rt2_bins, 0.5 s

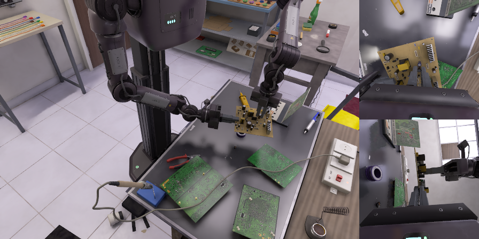R 346 154 135, 78 62 2, -2 -1 100, 2. L 405 236 166, 1 0 -100, 94 34 1, 9. Base. Camera 769 -493 847, -57 44 -70, 61 79 0

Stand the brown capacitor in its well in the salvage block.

0 128 128 128 128 128 128 255 128 128 140 128 128 128 240 128 128 128
